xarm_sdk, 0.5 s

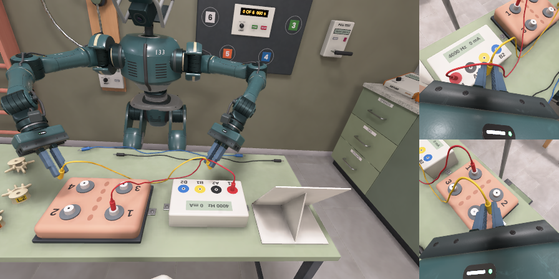R 683 -137 141, 47 53 -71, 83 -53 15, 12. L 608 281 132, 48 -49 -72, -75 -66 -5, 12. Base. Camera 1154 215 564, -84 9 -53, 5 100 9
right.set_servo_cartesian([682.6, -137.1, 141.2, 167.8, -43.5, 65.9])
right.set_gripper_position(93)
left.set_servo_cartesian([608.3, 280.7, 131.8, -176.2, -43.6, -51.2])
left.set_gripper_position(95)
base.move(0.0, 0.0, 0.0)

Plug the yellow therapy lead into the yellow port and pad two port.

right.set_servo_cartesian([733.5, -108.3, 120.5, 174.1, -62.8, 51.6])
right.set_gripper_position(0)
left.set_servo_cartesian([642.1, 260.1, 110.5, -178.0, -62.9, -46.4])
left.set_gripper_position(3)
base.move(-0.1, 0.0, 0.0)
